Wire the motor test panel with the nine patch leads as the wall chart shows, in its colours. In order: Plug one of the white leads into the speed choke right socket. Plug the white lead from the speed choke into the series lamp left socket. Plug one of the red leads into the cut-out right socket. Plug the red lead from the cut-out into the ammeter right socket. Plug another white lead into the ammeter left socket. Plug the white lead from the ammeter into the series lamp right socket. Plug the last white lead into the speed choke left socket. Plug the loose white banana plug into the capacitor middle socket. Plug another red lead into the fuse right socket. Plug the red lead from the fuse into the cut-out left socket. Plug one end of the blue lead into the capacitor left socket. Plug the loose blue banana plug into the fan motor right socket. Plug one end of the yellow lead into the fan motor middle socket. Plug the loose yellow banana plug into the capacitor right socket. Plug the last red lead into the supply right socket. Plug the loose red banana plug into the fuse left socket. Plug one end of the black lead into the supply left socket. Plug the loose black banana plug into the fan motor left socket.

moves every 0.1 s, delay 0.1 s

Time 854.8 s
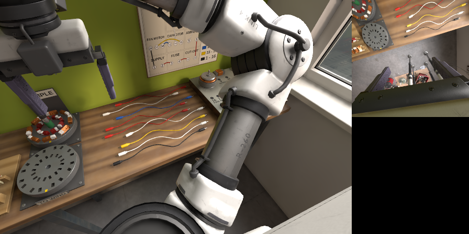C548 R456552306500600500594500534110e537531309

hold
B500499500
B501495500
B501490500
B501485500
B502480500
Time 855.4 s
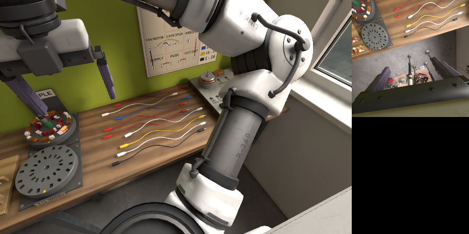C548 R456552306500600500594500534110e537531309

B503476500
B503472500
B503468500
B504464500
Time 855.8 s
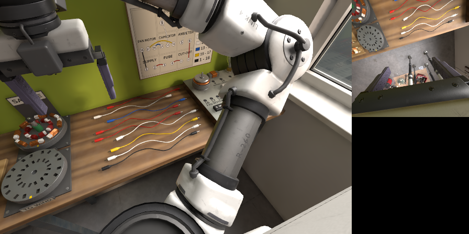C548 R456552306500600500594500534110e537531309

B504462499
B505460499
B505458500
B505457500
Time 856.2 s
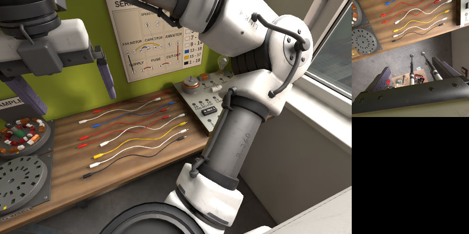C548 R456552306500600500594500534110e537531309

B504457500
B504457500
B505457500
B505458500
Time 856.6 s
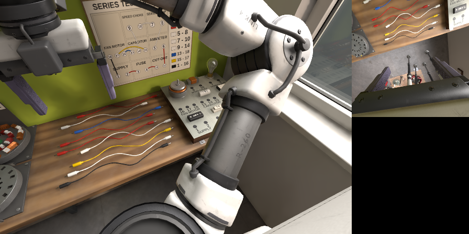C548 R456552306500600500594500534110e537531309

B504461500
B504463500
B504466499
B503469499
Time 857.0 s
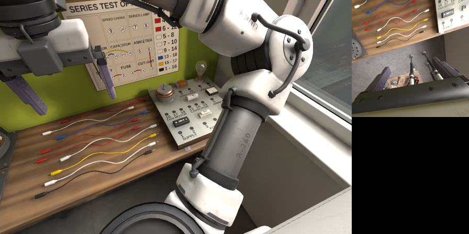C548 R456552306500600500594500534110e537531309

B503473500
B503477500
B502481500
B501486500
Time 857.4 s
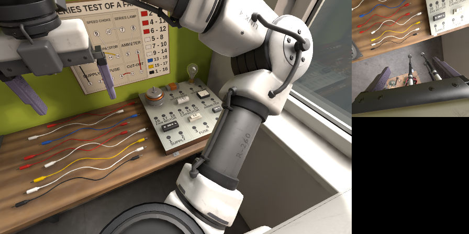C548 R456552306500600500594500534110e537531309

B501491500
B501496500
hold
hold
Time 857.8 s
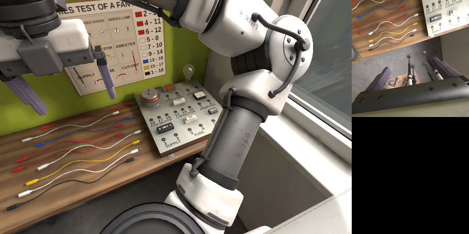C548 R456552306500600500594500534110e537531309

hold
hold
hold
R492492506503498508460
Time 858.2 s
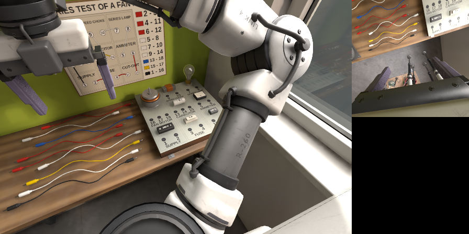C548 R456552306500600500594500534110e537531309

R482483513506495518460
R472472520510493528460
R464463526513492536500
R458452531515492544460e508537515
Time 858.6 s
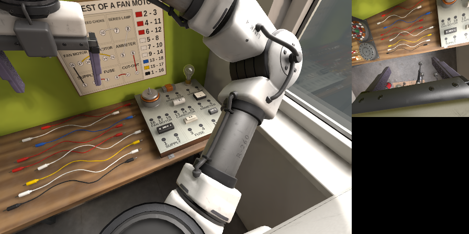C548 R447543312469595510587524542101e538536312

R455444534516492548460
R456439535515494549460
R458437534513496550460
R461435532511497550500
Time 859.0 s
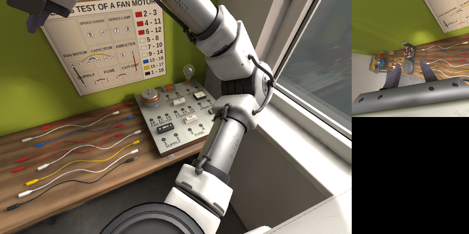C548 R428520327416550521552562560043e539554320

R464434531510497550500
R467433531507497550500
R471433530504496550500
R476439527500495547500e428543519
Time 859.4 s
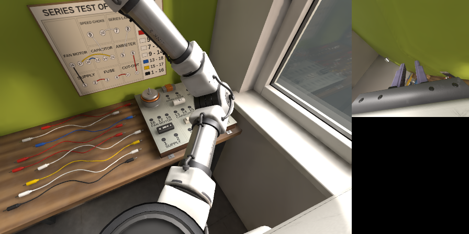C548 R414491341404479520499572570025e526573330

R479446523497494544500e416537513
R482452519495493540500e403534503
R486458513493493536500
R488464512490492533500
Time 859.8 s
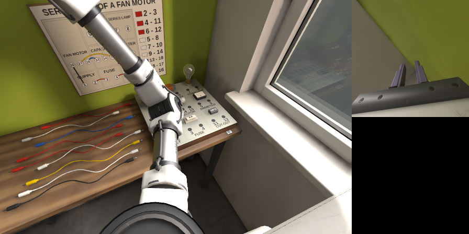C548 R406468351432428514451558565025e493588335

R491472509489492531500
R495481504488492529500
R498489500487492528500
R499496499486493527500
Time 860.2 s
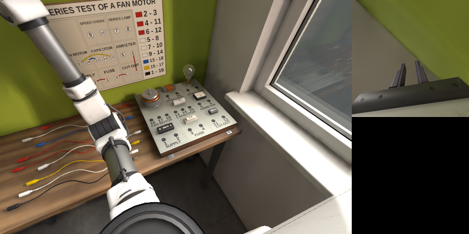C548 R403458353467408521423539550025e450596323

R498511500484494526500
R497525501483495525500
R495533502482496524500e455500426
R499543498480499526500e468503431
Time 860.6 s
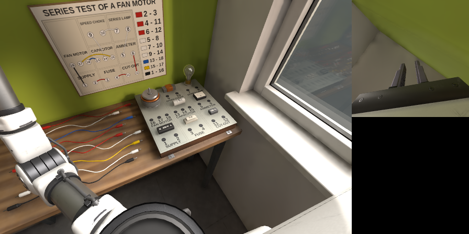C548 R402464353499408540409517538025e419596292

R505560493476502531500e478509436
R507572486474505532500e485511440
R508576484474506529500
R507576481476508526500
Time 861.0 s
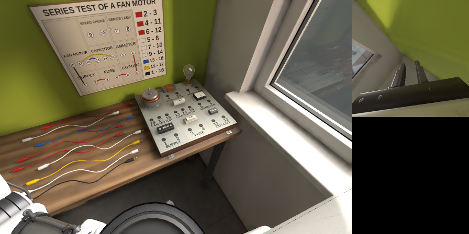C548 R404489349536434565409490540025e408600266

R507575479477509523500
R505575478478509522500e499503463
R505574477479509521500e499500467
R505573475479510520500e500499472
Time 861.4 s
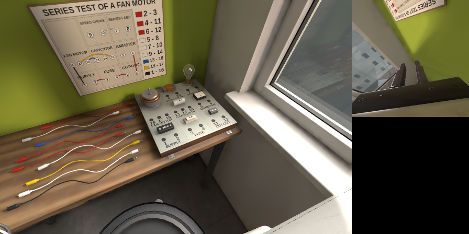C548 R406521341561473574421477557025e407604249

R505573475478510519500e501499475
R504573473478510518500e501498477
R502573472478510517500e501497479
R500572471477511517500e501493478
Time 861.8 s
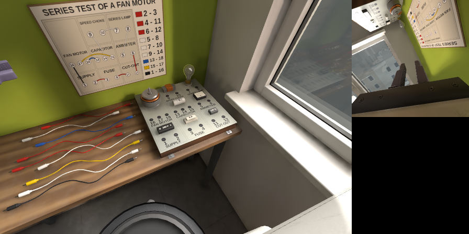C548 R408553329573513567437478574025e407604237

R499572469476511517500e501491479
R498565470477510515500e501493484
R498556474480509513500e501489483
R498543480485507511500e500481480
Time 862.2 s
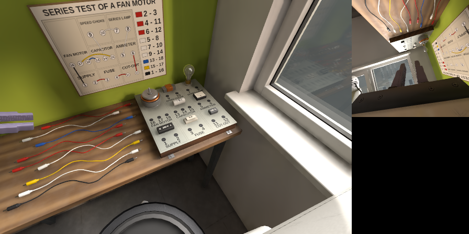C548 R408582317575549545452492588025e408602229

R499530485489505508500e500479481
R499517491494503504500e500485488
Re500493495
R499500500499500501500
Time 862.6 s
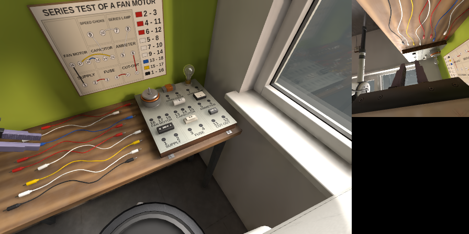C548 R407593311572561533459500591025e408595222

R500500500
R500500500500500500500
R501498505
R502495513
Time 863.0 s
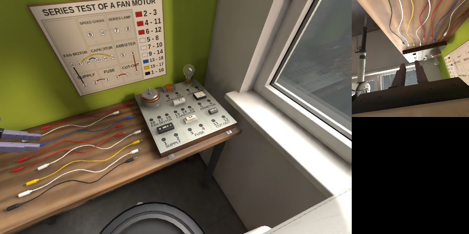C548 R407593311572562533459500591025e408594221

R504499525499500501500
R505509537498500503500
R507518547498500504500
R508523553498500505500
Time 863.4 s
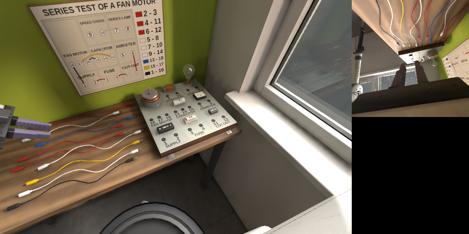C548 R409595324570564531459501591025e406593229

R508525555498500506500e496497540
R508527556498499506500e498496540
R508527556498499506500e500496544
R508527556498499506500e502495546
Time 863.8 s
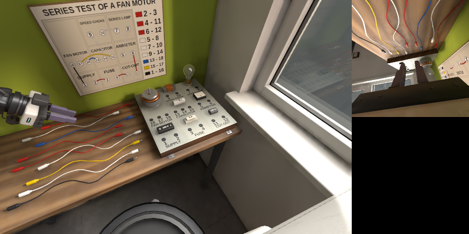C548 R413606348565570529459501591025e404592247

R508528555498500506500
R508529554498500506500
R508529549498499505500
R506528541498499504500
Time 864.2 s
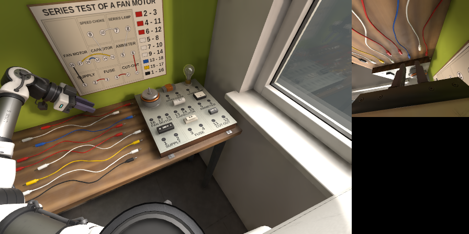C548 R417618371559576526459501591025e407590267

R503525529499499503500
R501521516
R500514506
hold
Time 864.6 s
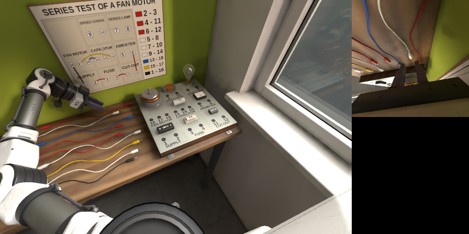C548 R419628381557579525458501591025e411592280

R500501500
hold
hold
R504502502501500498500e500500499
R511505505503501495500
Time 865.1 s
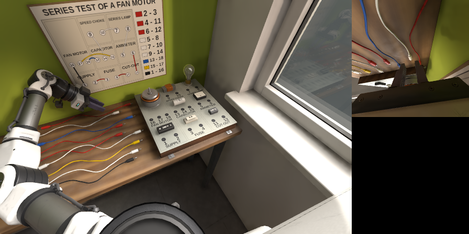C548 R419629381556579525458501591025e411593280

R519510508505501492500
R524516511506501489500
R520519509505500489500
R512520505503500492500
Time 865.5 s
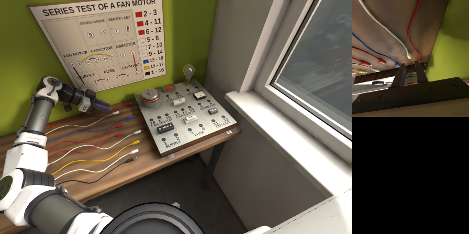C548 R426633385565570529459500591025e413600280

R505517502502500496500
R502513501
R500508500
R499504500
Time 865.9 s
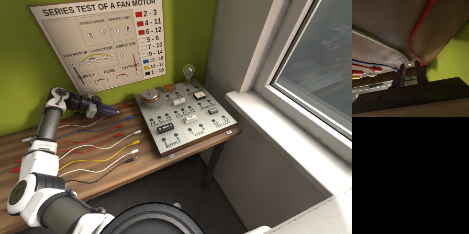C548 R429640386570564531459500591025e415606281

hold
hold
R500501500500500500475
hold
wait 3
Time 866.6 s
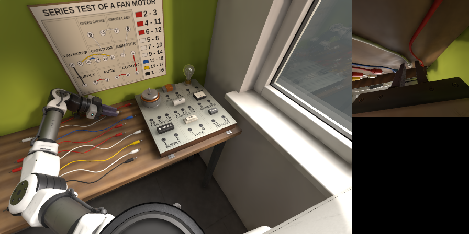C548 R429641386570564531459500591025e415607281

hold
hold
hold
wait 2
R501491497e495493496
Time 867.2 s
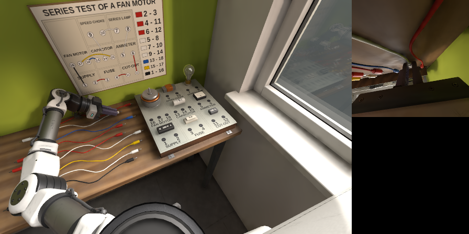C548 R429641386570564531459500591011e415607281

R504480493499502502500
R508468486497508508500
R513461482495515514500
R519454485494520519500
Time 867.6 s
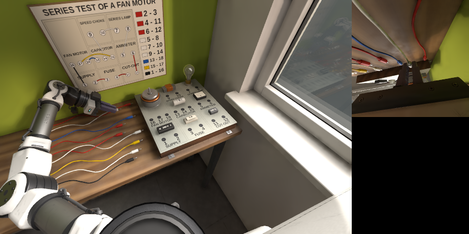C548 R432631382567570524466499594011e413601279

R525452492495523523500e503447526
R533457502496525525500e511445533
R540465512498525525500e521451540
R545477521501525525500e528460542
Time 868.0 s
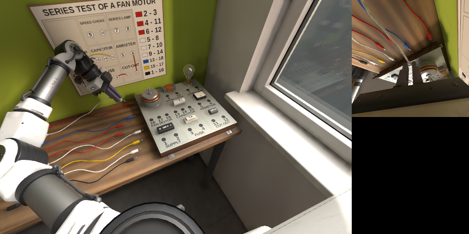C548 R444612380543590500501500600011e414580289

R546487526504525525500e532469541
R547494528506525524500e534475537
R548497529508524523500e535479534
R550499526511524523500e532481527
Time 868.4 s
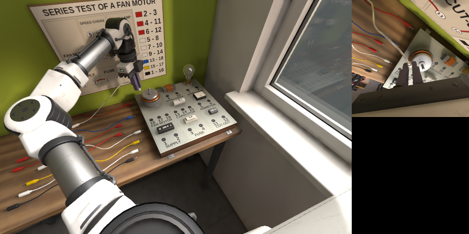C548 R464607390507600497537500593011e428566306

R551500523513525522500e529482521
R555502523516526519500e525488517
R553505521518525517500e522490514
R551510520519524516500
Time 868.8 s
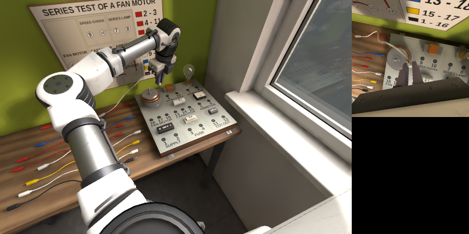C548 R486608400477595520569501573011e441559316

R545517521520524514500
R531526522518521511500
R515530520514517508500e501513504
R504526514508510505500e499511502
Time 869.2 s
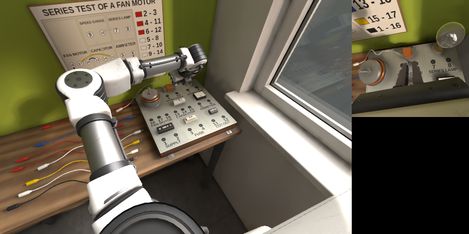C548 R503616409472580553589500546011e448559321

R498519509e500509502
R497511505
hold
hold
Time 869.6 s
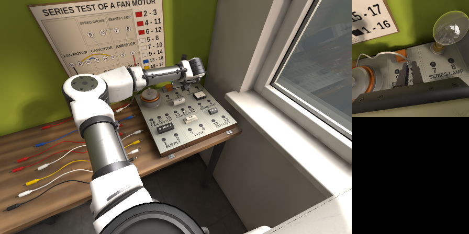C548 R503623412473576559591500541011e448563322

hold
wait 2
R499500500
hold
hold
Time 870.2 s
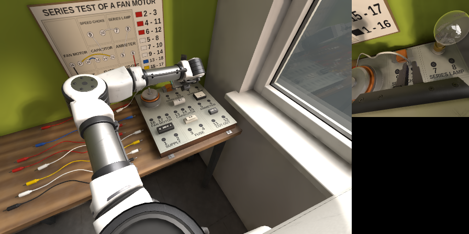C548 R503623412473577558591500541011e448563322

hold
R502505498500500499500
R504509497499500499500
R503509498
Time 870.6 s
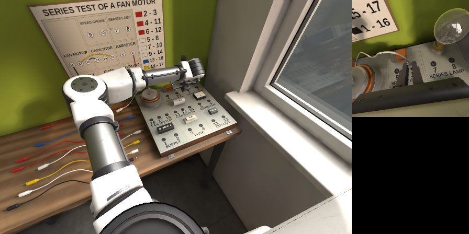C548 R503624412474577558591499541011e448564322

R501506500
R500506500
R500507500
R500505500
